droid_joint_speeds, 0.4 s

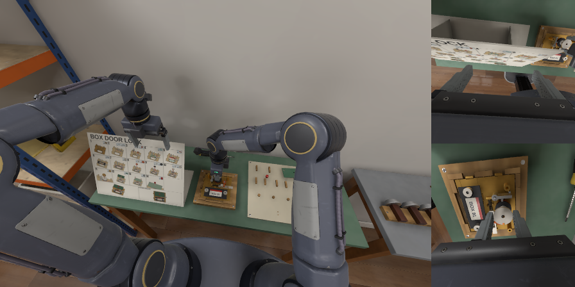R joints -30 54 7 90 -28 52 -35, 439 58 947, 0 0 -100, 100 -1 0, 35. L joints 1 6 0 97 -21 77 3, 404 300 1152, 0 0 -100, 0 -100 0, 110. Torso joints 578. Base. Camera 51 13 1590, 66 10 -74, 14 -99 0

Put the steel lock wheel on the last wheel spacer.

[0.00, 0.01, -0.01, 0.00, -0.01, -0.02, 0.00, 0.76, 0.00, 0.00, 0.00, 0.00, 0.00, 0.00, 0.00, 0.00, 0.000, 0.000, 0.000, 0.000]
